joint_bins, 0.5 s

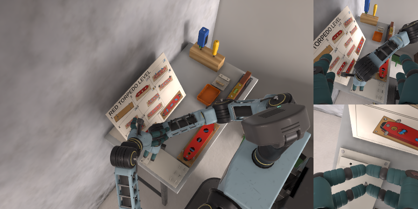R joints 42 1 -63 75 33 -87 134, 462 61 845, 13 8 -99, 28 -96 -5, 0, tips 19 -6 109, 19 7 109, -19 8 109, -19 -7 109. L joints 40 37 -16 122 -91 91 -102, 435 84 1181, 17 -76 -63, -96 -28 9, 112, tips 19 66 131, 19 -66 131, -19 -66 131, -19 66 131. Torso joints 768. Base. Camera 114 412 2204, 31 -37 -88, -80 -60 -3

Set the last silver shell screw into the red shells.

97 218 144 224 160 130 96 0 128 128 128 128 128 128 128 128 128 128 128 128 127 128 128 128 128 128 127 255 128 128 128 128 128 128 128 128 128 128 128 128 128 128 128 128
